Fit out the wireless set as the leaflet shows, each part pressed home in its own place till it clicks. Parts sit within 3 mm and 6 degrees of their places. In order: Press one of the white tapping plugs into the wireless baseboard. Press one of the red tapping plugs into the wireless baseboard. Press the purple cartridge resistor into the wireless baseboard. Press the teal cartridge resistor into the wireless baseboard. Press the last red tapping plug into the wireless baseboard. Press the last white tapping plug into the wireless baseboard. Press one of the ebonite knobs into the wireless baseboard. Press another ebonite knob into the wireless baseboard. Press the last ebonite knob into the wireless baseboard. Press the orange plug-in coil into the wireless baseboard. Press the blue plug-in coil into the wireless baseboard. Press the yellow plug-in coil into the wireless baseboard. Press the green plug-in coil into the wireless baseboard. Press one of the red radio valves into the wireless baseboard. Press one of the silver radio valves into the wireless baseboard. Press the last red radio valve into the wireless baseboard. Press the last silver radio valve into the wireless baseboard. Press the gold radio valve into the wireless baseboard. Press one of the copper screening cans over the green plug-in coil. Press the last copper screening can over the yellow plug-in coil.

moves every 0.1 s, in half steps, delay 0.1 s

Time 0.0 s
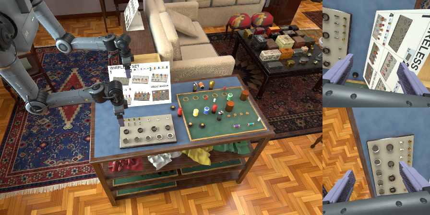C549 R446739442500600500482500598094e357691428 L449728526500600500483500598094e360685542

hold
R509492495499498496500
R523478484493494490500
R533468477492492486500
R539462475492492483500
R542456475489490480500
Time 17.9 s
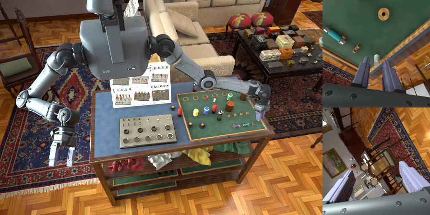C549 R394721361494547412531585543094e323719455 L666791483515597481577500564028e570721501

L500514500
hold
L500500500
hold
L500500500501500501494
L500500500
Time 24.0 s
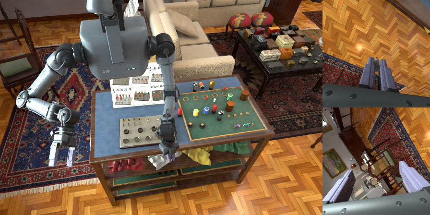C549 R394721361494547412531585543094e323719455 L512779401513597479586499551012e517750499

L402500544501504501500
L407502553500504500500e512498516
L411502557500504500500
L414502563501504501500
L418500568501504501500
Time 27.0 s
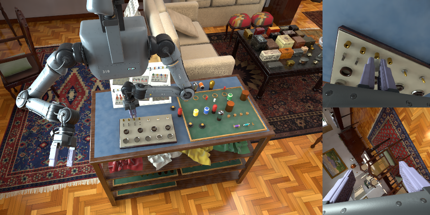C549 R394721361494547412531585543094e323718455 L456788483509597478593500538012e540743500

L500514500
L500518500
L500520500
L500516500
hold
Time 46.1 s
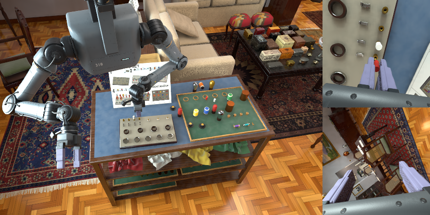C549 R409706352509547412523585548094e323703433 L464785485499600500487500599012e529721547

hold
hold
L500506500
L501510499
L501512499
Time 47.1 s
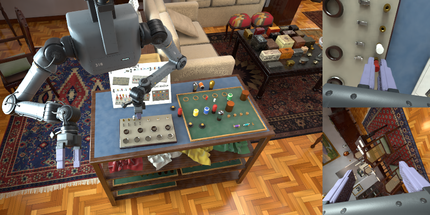C549 R409706352509547412523585548094e323703433 L464790485499600500488500599012e528722548

hold
hold
L500506503
L500498503
hold
hold
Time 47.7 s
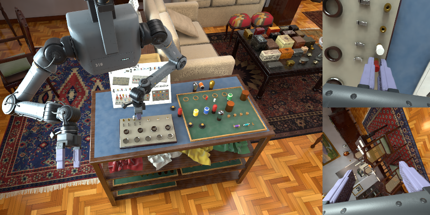C549 R409706352509547412523585548094e323703433 L464790485499600499488501599012e528722548

L500498500501500499514
hold
hold
hold
hold
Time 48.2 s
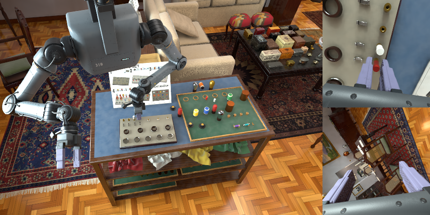C549 R409706352509547412523585548094e323703433 L464790485500600500488500599026e528722547

hold
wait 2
L500472500
L500446500e513496499
L501440501e510496499
L500448503e509498498
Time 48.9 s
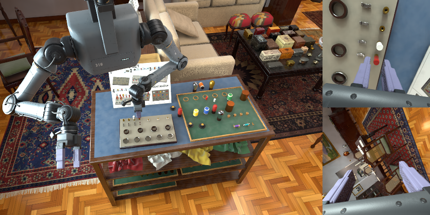C549 R409706352509547412523585548094e323704433 L464783485500600500488500599026e530721547

L500468500e504498496
Le500500497
hold
hold
L500500500 B500500499
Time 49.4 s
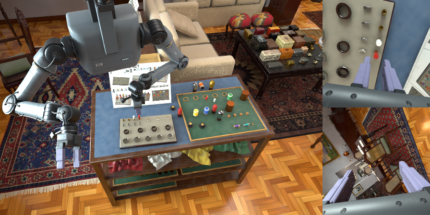C549 R409706352509547412523585548094e323703433 L464777485500600500488500599026e531721546

B500502491
B500505475
B500508458
B500511445
B501513438
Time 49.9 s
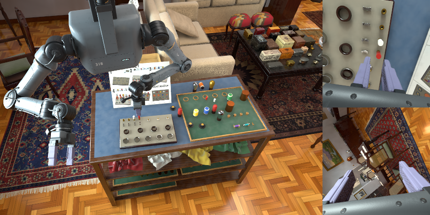C549 R398706356501547412527585546094e321704441 L465777483500600500497500600026e535721540

B501513435
B501512437
B500511445
B500509458
B500505473
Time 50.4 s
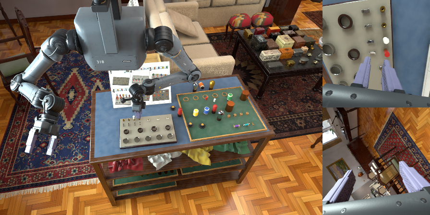C549 R372706369481547414537585538094e316704471 L466777477500600500520500598026e548721517

B500502489
hold
hold
hold
hold
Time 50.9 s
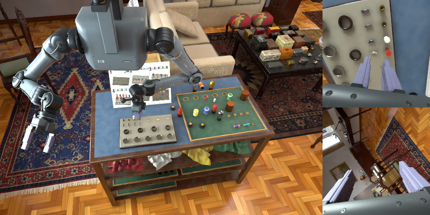C549 R368706371478547415538585537094e316704477 L466777477500600500523500597026e550721512

L503500497500498500531
L521502481500484500500
L538506462500470500500
L550506454500464500500
L559506451500464500500
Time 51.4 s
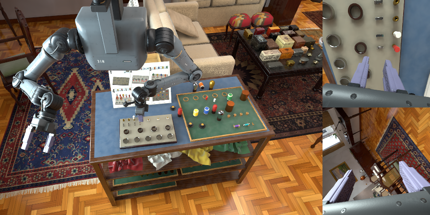C549 R368706371478547415538585537094e316704477 L472778471500600500508500600039e549720516

L569506448500462500500
L576508446499462499500
L581508447499462499500
L588506448499462499500
L595506453499462499500
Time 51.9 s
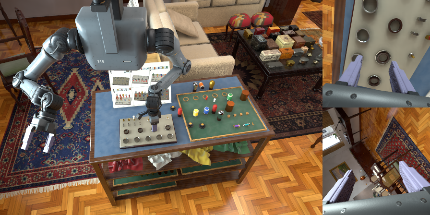C549 R368706371478547415538585537094e316704477 L491780457499600500473499596057e534720534

L602508455500462497500
L605508457500462497500
L608506463499464499500
L607504472499466499500
L607506477500466497500
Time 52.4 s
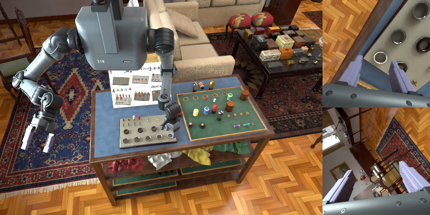C549 R368706371478547415538585537094e316703477 L522781445499600500439500579057e509728531

L613506480500466497500
L612504486499468499500
L611504493500468500500
L610506499501468499500
L615504503500468497500
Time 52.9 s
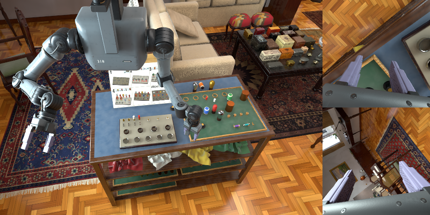C549 R368706371478547415538585537094e316703477 L549783442499600500419499559057e507733518

L611504509499470499500
L610504516500470500500
L610504521501470499500
L609504527500470497500
L606504533500470497500
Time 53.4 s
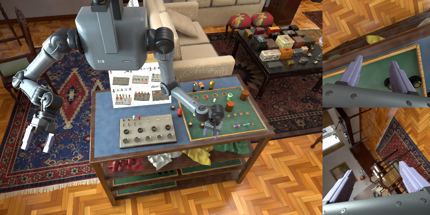C549 R368706371478547415538585537094e316704477 L583784447500600500405500530057e516735500

L602504539501470499500
L602504545501470499500
L600506549499472499500
L596508553499472499500
L587508556501472499500
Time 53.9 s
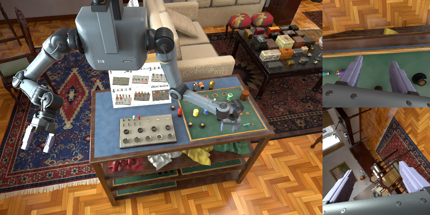C549 R368706371478547415538585537094e316704477 L610786459500600499400500503057e530732488

L580508557501474499500
L564512552501478499500
L548514543501482499500
L529518525501488499500
L512520510
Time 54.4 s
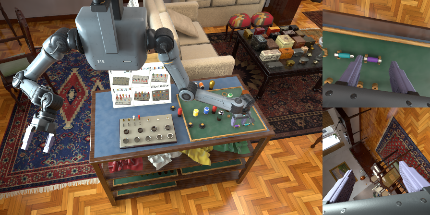C549 R368706371478547415538585537094e316704477 L626789471500600500401500484057e540727483

L503514503
hold
L500500500
hold
L500502500
L500514500
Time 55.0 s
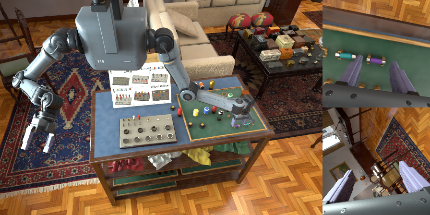C549 R368706371478547415538585537094e316704477 L627792471500600500401500483057e542726482

L501524501497498500500
L501522501
L500518500500500500500
hold
hold
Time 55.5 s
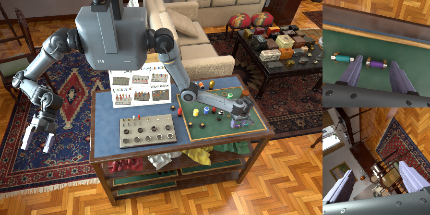C549 R368706371478547415538585537094e316703477 L627797472500600499402500482057e542726479

hold
hold
hold
L501500501
hold
hold
hold
L500500500500500500494
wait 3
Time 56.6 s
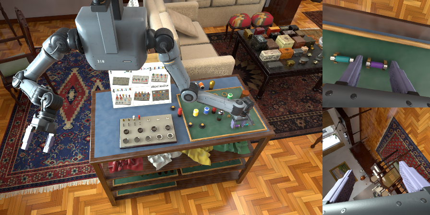C549 R368706371478547415538585537094e316704477 L627797472500600500402500483057e542726479

hold
L500500500500500500494
hold
L500500500500500500494
hold
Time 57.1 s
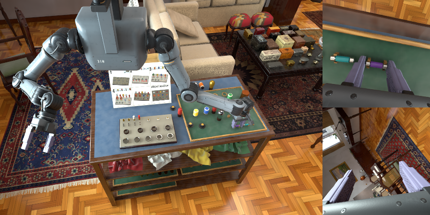C549 R368706371478547415538585537094e316704477 L627797472500600500402500483045e542726479

hold
L500500500500500500494
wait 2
L500480500
L500460500
L500446500
L500442500
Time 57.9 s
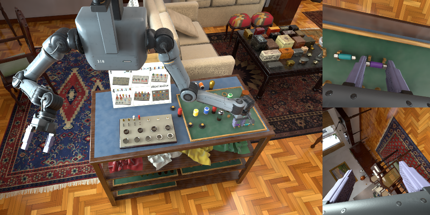C549 R368706371478547415538585537094e316704477 L627791472500600500402500483043e542727483

L500462500
L500488500
hold
hold
L504490478504512496500
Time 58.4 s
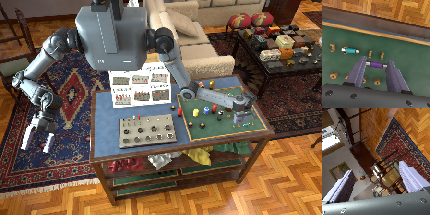C549 R368706371478547415538585537094e316704477 L627784472500600500402500483043e542727485

L506482454509526492500
L502484441510532490500
L497492438509534492500
L490496433509536492500
L486498431509536492500
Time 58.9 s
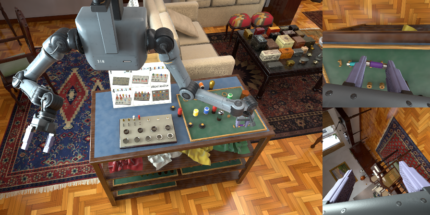C549 R368706371478547415538585537094e316703477 L627781460507600506400507505043e542727485

L480500431509536492500
L474500431509534492500
L469500431507534493500
L463500431507536493500
L457502433509536495500
